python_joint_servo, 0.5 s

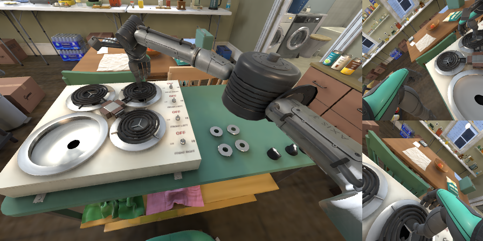R joints 105 -1 -85 47 60 -70 49, 710 62 901, -1 -1 -100, 100 7 -1, 50, tips 15 14 124, 21 79 125, 4 80 125, -13 80 122, -28 81 109. L joints 89 82 -47 109 81 -84 25, 517 380 1024, 0 0 -100, -100 0 0, 96, tips 15 12 123, 21 -106 124, 4 -106 125, -13 -107 122, -28 -104 102. Torso joints 156. Base. Head -10 33. Camera 192 -15 1195, 67 -14 -73, -17 -98 4
right.servo_j([1.835, -0.023, -1.479, 0.829, 1.055, -1.214, 0.847])
right.gripper.move(0.050)
right.move_thumb(0.015, 0.014, 0.124)
right.move_index(0.021, 0.079, 0.125)
right.move_middle(0.004, 0.080, 0.125)
right.move_ring(-0.013, 0.080, 0.122)
right.move_little(-0.028, 0.081, 0.109)
left.servo_j([1.554, 1.434, -0.825, 1.910, 1.418, -1.464, 0.441])
left.gripper.move(0.096)
left.move_thumb(0.015, 0.012, 0.123)
left.move_index(0.021, -0.106, 0.124)
left.move_middle(0.004, -0.106, 0.125)
left.move_ring(-0.013, -0.107, 0.122)
left.move_little(-0.028, -0.104, 0.102)
torso.move(0.156)
base.move(0.000, 0.000, 0.000)
head.move(-0.174, 0.576)

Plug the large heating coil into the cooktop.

right.servo_j([1.892, 0.172, -1.514, 1.017, 1.044, -1.348, 1.059])
right.gripper.move(0.049)
right.move_little(-0.028, 0.082, 0.109)
